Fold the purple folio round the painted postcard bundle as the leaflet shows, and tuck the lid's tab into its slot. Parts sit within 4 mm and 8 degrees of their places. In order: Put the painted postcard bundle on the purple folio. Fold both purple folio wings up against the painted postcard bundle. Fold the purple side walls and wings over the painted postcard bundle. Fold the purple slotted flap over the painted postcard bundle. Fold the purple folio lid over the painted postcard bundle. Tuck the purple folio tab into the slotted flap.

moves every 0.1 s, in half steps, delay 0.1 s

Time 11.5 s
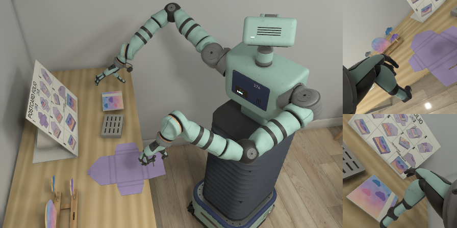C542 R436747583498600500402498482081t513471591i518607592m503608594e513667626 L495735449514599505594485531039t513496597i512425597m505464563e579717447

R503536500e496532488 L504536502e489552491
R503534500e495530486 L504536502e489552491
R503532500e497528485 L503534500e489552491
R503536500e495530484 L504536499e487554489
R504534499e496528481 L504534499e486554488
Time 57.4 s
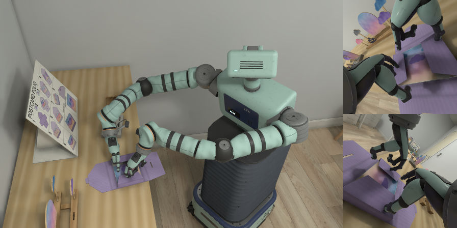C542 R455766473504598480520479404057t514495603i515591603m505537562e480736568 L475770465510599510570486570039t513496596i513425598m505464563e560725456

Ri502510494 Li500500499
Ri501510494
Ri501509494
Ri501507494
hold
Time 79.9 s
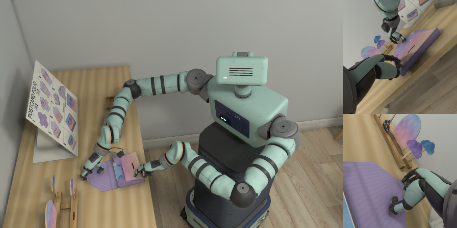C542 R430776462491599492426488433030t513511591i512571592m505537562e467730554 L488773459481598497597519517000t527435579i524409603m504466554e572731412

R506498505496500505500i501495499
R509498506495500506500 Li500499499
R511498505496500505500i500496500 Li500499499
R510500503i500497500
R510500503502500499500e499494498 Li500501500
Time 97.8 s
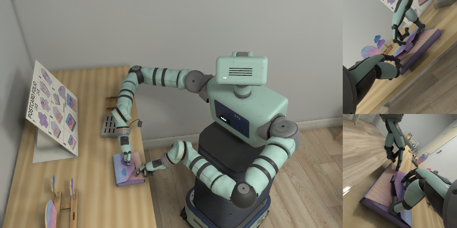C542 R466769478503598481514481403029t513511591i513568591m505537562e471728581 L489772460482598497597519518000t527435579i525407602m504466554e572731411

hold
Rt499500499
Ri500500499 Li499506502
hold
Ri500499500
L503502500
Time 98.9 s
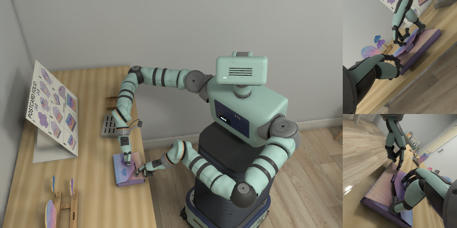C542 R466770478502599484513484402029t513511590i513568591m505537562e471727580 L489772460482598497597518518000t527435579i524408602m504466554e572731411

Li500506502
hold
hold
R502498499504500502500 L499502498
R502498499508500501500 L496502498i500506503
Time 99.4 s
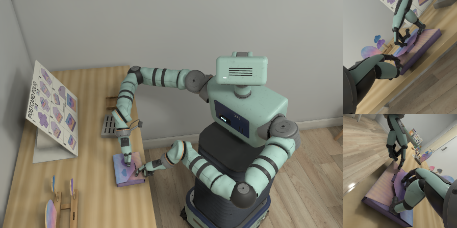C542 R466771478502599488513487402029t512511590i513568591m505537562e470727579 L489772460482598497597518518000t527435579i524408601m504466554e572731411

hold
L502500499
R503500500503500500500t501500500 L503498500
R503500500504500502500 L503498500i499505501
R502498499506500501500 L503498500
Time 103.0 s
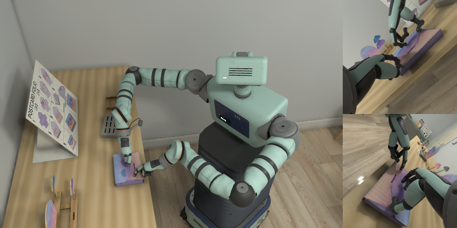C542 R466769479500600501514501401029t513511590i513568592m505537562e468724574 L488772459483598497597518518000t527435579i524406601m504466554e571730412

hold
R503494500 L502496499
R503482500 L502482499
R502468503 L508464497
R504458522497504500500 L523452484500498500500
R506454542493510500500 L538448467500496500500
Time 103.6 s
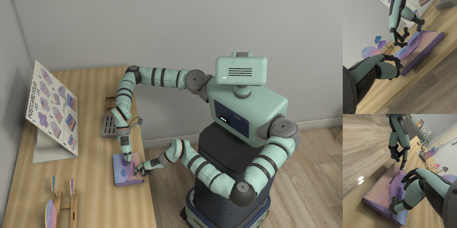C542 R466764479500600501513501401029t513511590i513568592m505537562e469720576 L489767458483598497597518518000t527435579i524408602m504466554e573726410

R508456559491516501500 L548448457500496500500
R508462566490518500500 L552452452500496500500
R509470563492516499500 L549458455502496499500e551466468
R506476552493512498500 L541466461500496497500
R502484530496508498500 L525480477
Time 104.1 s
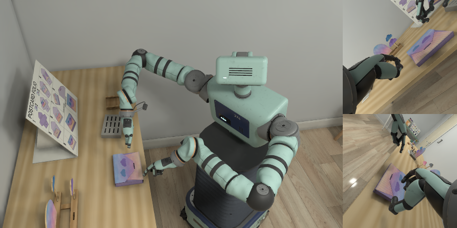C542 R467755494499600493500493400029t513511590i513568592m505537562e477709593 L500756448482598497596518521000t527435579i524408602m504466554e584719402

L510492493
hold
hold
hold
hold
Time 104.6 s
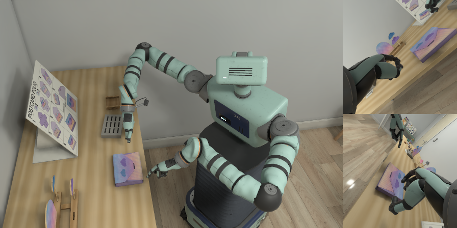C542 R467754497500600491496491400029t513511590i513568592m505537562e480704596 L502754445484599496596517522000t527435579i524408602m504466554e587717400

hold
hold
hold
hold
hold
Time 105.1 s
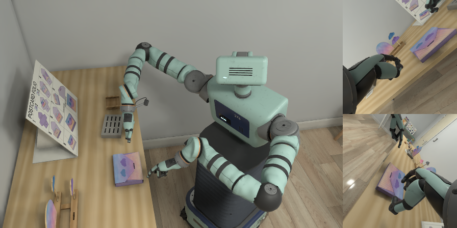C542 R467754498500600491496491400029t513511590i513568592m505537562e480704596 L503754445484599496596517522000t527435579i524408602m504466554e587717400

hold
hold
hold
hold
hold
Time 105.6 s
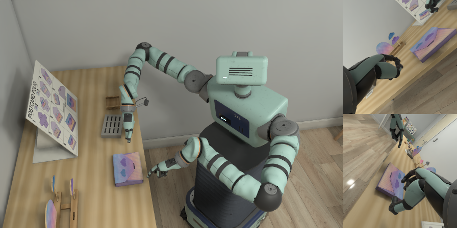C542 R467753498500600491496491400029t513511590i513568592m505537562e480704596 L503754445484599496596517522000t527435579i524408602m504466554e587717400

done
